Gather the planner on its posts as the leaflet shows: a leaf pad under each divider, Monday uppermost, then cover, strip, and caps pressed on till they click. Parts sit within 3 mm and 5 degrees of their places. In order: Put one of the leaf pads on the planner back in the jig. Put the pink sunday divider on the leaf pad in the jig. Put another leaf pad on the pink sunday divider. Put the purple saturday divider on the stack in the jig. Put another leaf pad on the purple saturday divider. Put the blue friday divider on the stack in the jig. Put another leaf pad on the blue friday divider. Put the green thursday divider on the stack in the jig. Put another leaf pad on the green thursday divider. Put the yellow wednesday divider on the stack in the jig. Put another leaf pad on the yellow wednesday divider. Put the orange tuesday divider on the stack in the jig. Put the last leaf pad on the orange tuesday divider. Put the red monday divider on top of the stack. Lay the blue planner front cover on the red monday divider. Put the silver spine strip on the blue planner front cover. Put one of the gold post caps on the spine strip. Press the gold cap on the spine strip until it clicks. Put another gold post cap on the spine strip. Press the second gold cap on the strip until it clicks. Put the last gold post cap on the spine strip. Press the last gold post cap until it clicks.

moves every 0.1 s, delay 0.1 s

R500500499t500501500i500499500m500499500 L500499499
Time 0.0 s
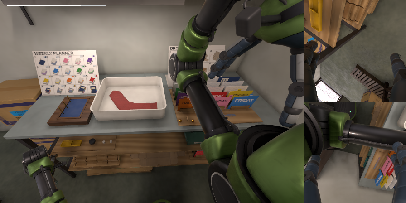C544 R546538292500600500460500592126t500425646i512574647m488574647e532556350 L357701310467588535532545416126t500575645i512426647m488426647e425656240 E477543

R492495503496501502500t500509500i500491500m500491500 L502503496499501500500
R479488509489501504500t500512500i500488500m500488500 L505510490496502500500
R467482515483502506500t500511499i500489499m500489499 L509517484494504499500
R459481518479503507500t500510499i500490499m500490499 L511520480493505499500
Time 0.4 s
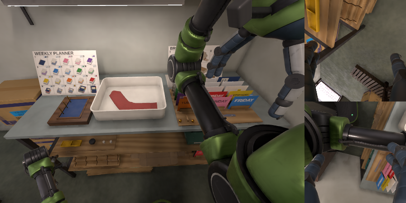C544 R542535294497600493461505592111t500435646i512563647m488563647e530557350 L357702308468589533531543415126t500575645i512426647m488426647e425657239 E477543

R455484519478504507500t500511500i500489500m500489500 L511521478492505499500
R453487519477504507500t500512500i500488500m500488500 L511520477492504499500
R451492519477505507500t500512500i500488500m500488500 L511520476492504498500
R449497518477506506500t500512500i500488500m500488500 L511519476492504498500
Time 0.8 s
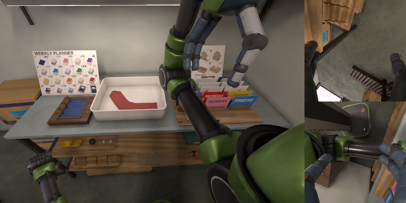C544 R526530300490594468464526589083t500449645i512550647m488550647e523565349 L361710301471592527526535410126t500575645i512426647m488426647e428658236 E477543

R448503517478507506500t500512500i500488500m500488500 L512519477492504498500
R446509516478507506500t500512500i500488500m500488500 L513520477493504498500
R445514514478508506500t500512500i500488500m500488500 L513520478493503498500
R444519512478509506500t500512500i500488500m500488500 L514520478493503498500
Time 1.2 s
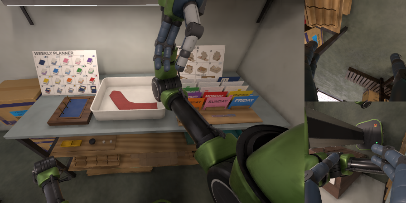C544 R508531305481582446468547582054t500464646i512535647m488535647e516577346 L365716293474595520523526406126t500575645i512426647m488426647e431659233 E477543

R444523510478510506500t500502500i500499500m500499500 L514520479493503498500
R444527508478511506500t500508498i500494499m500494499 L515520479493503498500
R445531505479511506500t500504500i500496500m500496500 L514520479493503497500
R446535503480512507500t500504500 L513520479493503497500
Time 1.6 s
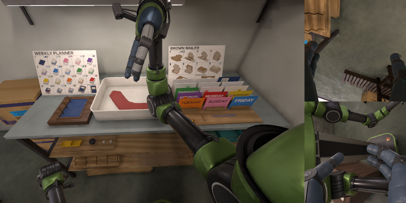C544 R489538308470564429473565571037t500473645i512528646m488528646e511594341 L370724286477597513520518404126t500575645i512426647m488426647e434660229 E477543

R447538500480513507500i500499500m500499500 L512520478492503498500
R449540498480514508500t500511497i500492498m500492498 L512520476492502498500
R451542495481514508500t500500501i500499500m500499500 L511519476492502499500
R454543493482515508500t500505499i500495499m500495499 L510519476492502499500
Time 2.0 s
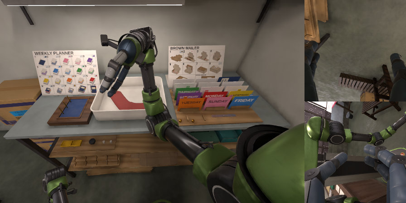C544 R471550308455543422476579557025t500480644i512522646m488522646e510614331 L374730278480598505517508402126t500575645i512426647m488426647e436661227 E477543

R458543490482515508500t500496501i500502501m500502501 L510519476492502499500
R461543489482516508500 L510519476492502499500
R464544488483516508500i500502501m500502501 L510519475492501500500
R467544488483516508500 L511519475492501501500
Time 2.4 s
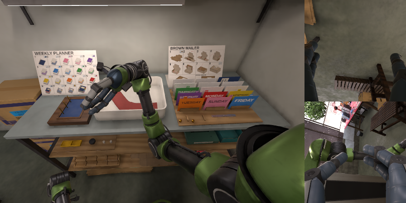C544 R456564306439522424477587543028t500477645i512523646m488523646e513634315 L378737270482598496515499401126t500575645i512426647m488426647e438662225 E477543

R470544487482515507500 L512519476492502502500
R472543487482515506500 L513518477493502502500
R475543487482515505500 L513518477493503503500
R478542488481515504500 L513518476493502503500
